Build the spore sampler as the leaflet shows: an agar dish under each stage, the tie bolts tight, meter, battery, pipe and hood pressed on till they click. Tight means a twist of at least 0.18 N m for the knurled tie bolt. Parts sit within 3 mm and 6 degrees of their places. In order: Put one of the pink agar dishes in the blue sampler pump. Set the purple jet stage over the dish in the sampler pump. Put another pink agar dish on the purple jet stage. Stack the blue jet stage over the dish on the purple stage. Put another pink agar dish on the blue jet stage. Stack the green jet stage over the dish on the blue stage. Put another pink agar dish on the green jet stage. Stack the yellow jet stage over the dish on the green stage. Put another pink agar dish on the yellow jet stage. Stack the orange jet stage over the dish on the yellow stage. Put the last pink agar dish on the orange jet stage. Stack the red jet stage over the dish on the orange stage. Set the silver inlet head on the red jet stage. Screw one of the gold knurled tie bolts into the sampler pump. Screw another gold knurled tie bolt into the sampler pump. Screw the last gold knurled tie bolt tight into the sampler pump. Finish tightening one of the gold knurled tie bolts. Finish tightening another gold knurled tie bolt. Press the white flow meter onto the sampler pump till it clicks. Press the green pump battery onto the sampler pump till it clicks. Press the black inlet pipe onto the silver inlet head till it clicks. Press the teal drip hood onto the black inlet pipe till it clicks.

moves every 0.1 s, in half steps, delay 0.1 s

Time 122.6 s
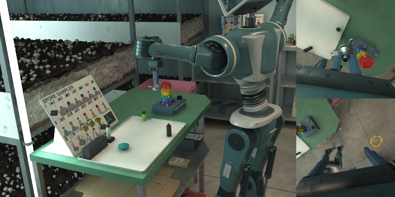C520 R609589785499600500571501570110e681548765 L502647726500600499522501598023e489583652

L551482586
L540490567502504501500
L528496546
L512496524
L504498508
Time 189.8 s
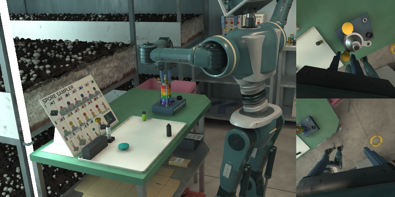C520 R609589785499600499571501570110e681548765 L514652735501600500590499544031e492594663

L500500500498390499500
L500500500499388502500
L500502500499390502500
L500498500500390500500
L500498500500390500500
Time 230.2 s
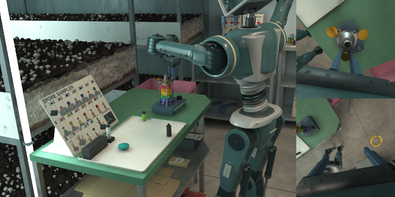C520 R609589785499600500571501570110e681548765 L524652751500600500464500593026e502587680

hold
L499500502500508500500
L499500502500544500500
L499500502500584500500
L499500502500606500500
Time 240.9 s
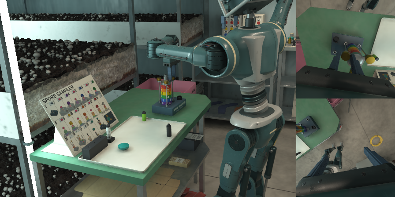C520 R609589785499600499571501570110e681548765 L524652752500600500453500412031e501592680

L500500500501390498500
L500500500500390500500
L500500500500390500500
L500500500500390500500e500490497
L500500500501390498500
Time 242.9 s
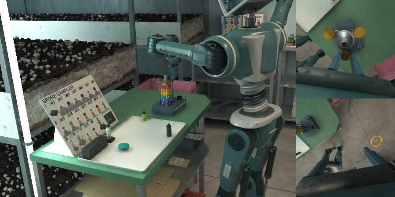C520 R609589785499600499571501570110e681548765 L524652752500600500471500596031e501587680

hold
hold
L498500499500500500497
hold
L500500500500500500497
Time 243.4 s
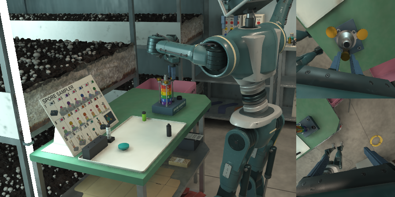C520 R609589785499600499571501570110e681548765 L523652751499600500465500594028e501587680

hold
L500500500501502498497
hold
L500500500500508500500
L500500500500544500500
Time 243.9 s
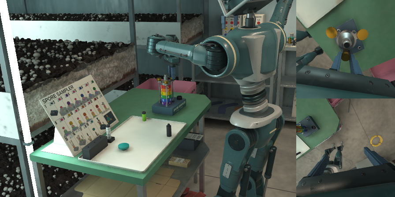C520 R609589785499600499571501570110e681548765 L523652751500600500467500594025e501587679

L500500500500584500500
L500500500500604500500
L500500500499610502500
L500500500499610502500
L500500500500610500500
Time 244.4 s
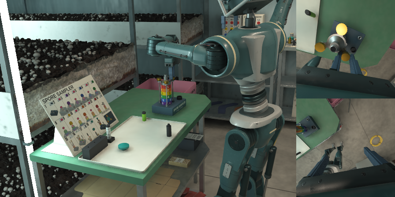C520 R609589785499600499571501570110e681548765 L523652752500600500535500594025e501589680

L500500500500610500500
L500500497500610500500
L500500497499610502500
L500500497499610502500
L498500499499608502500
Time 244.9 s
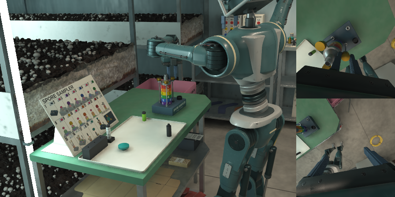C520 R609589785499600499571501570110e681548765 L524652752500600500599500511025e501590680

L497500498500608500500
L497500498500610500500
L497500498499610502500
L497500498499610502500
L497498498499610502500
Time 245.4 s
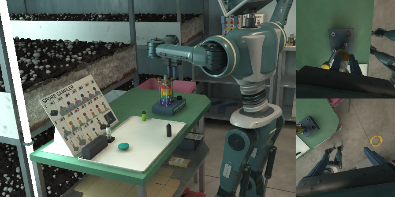C520 R609589785499600499571501570110e681548765 L524652752500600500564500423025e501592680

L496498499499610502500e500494497
L496498499499608502500
L496498499499608502500
L496498499500610500500
L494498501500610500500
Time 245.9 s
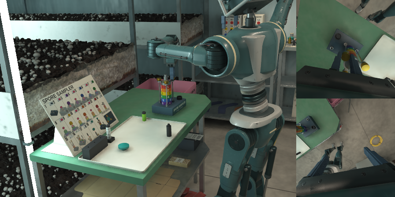C520 R609589785499600499571501570110e681548765 L524652751500600500470500405025e501592680

L494498501500610503500
L496498502500608503500
L496498502502608501500
L496498502500610500500
L496498502500602500506
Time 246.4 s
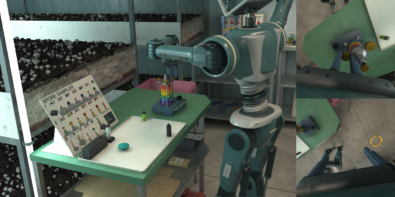C520 R609589785499600499571501570110e681548765 L524652751500600500404500474025e501593679

L496498502502566501500
L499500502502526501500
hold
L502500501500492500500
L500500500500456500500
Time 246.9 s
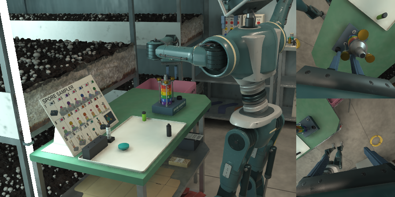C520 R609589785499600499571501570110e681548765 L523652751500600500401500513031e501593679

L500500500500416500500
L500500500500396500500
L500500500500392500500e500492497
L500500500500390500500
L500500500501390498500
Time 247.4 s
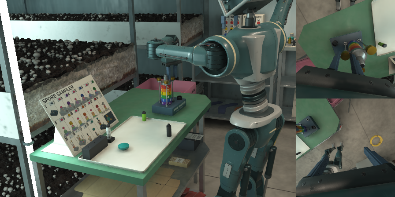C520 R609589785499600499571501570110e681548765 L523652751500600500421500438031e501593679

L500500500501390498500
L500500500500390500500
L500500500500390500500
L500500500500392500500
L500500500501392498500
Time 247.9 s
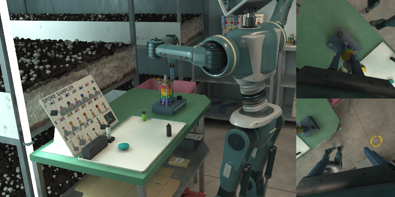C520 R609589785499600499571501570110e681548765 L523652752500600500510500400031e501592680

L500500500500392500500
L500500500500390500500e502490501
L500500500500390500500
L500498500500390500500
L500500500501392498500
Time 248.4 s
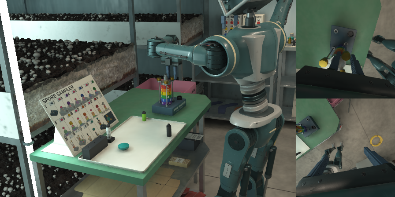C520 R609589785499600499571501570110e681548765 L523652751500600500589500454031e501591680

L500500500502392501500
L500500500500390500500
L500498500500392500500
L500500500500392500500
L500500500500390500500
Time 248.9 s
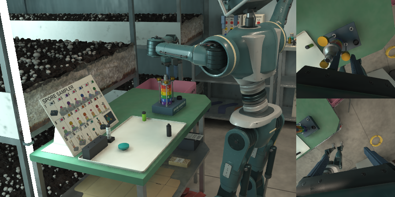C520 R609589785499600499571501570110e681548765 L523652751500600500587500549031e501590680

L500500500500390500500
L500500500500392500500e501488498
L500500500500392500500
L500500500500390500500
L500500500501398498500
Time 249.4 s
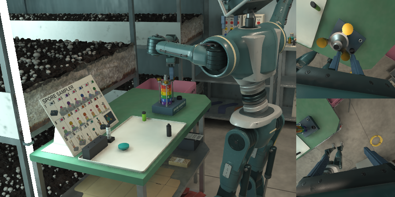C520 R609589785499600499571501570110e681548765 L523652751500600500507500600031e501588680

L500500500501436498500
L500500500500474500500
hold
hold
L500500500500502500492
hold
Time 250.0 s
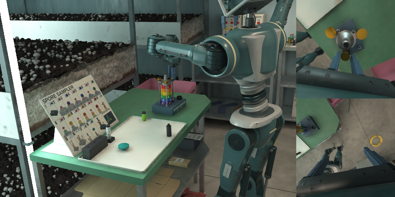C520 R609589785499600499571501570110e681548765 L523652752500600500468500595031e501588680

L500500500500500500492
L500500500500500500492
hold
L500500500500500500492
L500500500500508500500
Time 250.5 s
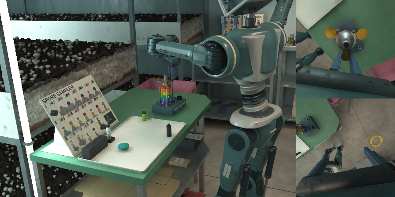C520 R609589785499600499571501570110e681548765 L523652751500600500469500595025e501588680

L500500500500544500500
L500500500500584500500
L500500500500604500500
L500500500500608500500
L500500500500608500500
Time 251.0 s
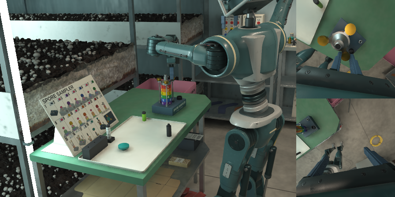C520 R609589785499600499571501570110e681548765 L523652751500600500518500598025e501589680

L500500500500610500500
L500500500500608500500
L498500499500608500500
L498500499502610501500
L498500499502610501500
